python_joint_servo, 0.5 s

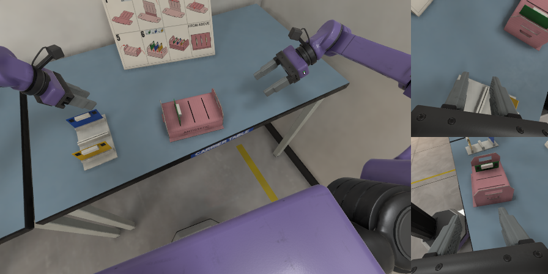R joints 117 80 51 88 125 90 -122, 480 -352 158, 4 82 -57, 100 -5 0, 64. L joints 96 50 83 87 88 74 -59, 603 180 156, 20 -44 -87, -94 -33 -5, 38. Torso joints 737. Base. Head -20 60. Camera 112 -23 616, 47 -17 -87, -34 -94 0
right.servo_j([2.037, 1.401, 0.888, 1.544, 2.184, 1.567, -2.124])
right.gripper.move(0.064)
left.servo_j([1.669, 0.877, 1.453, 1.526, 1.544, 1.289, -1.037])
left.gripper.move(0.038)
torso.move(0.737)
base.move(0.000, 0.000, 0.000)
head.move(-0.349, 1.052)

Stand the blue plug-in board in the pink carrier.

right.servo_j([2.038, 1.401, 0.889, 1.545, 2.183, 1.567, -2.123])
left.servo_j([1.672, 0.810, 1.393, 1.220, 1.618, 1.531, -1.564])
